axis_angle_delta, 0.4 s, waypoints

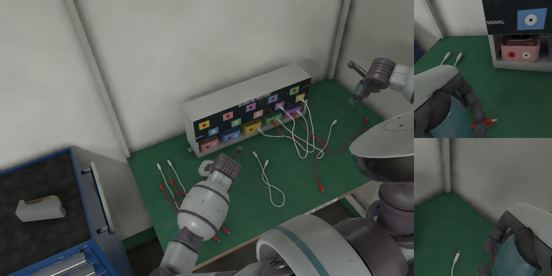R 619 -532 214, 21 26 -94, 34 -92 -17, 6, tips 24 39 134, 26 78 135, 9 54 93. L 670 72 27, 7 -31 -95, -83 -55 12, 0, tips 24 -45 133, 28 -69 135, 8 -55 88. Base. Camera -124 405 1190, 64 -25 -73, -43 -90 -8

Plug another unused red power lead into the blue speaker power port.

right position: 0.0 0.0 -0.1; gripper: 0.7; thumb: 0.0 -0.1 0.0; index: 0.0 0.0 0.0; middle: 0.0 0.0 0.0
left position: 3.0 -4.8 6.5; rotation: -0.20 0.22 0.95 19.1; gripper: 0.0; thumb: 0.1 -0.8 -0.3; index: 0.1 0.7 -0.3; middle: 0.0 0.0 -0.2
base: 0.0 0.0 0.0
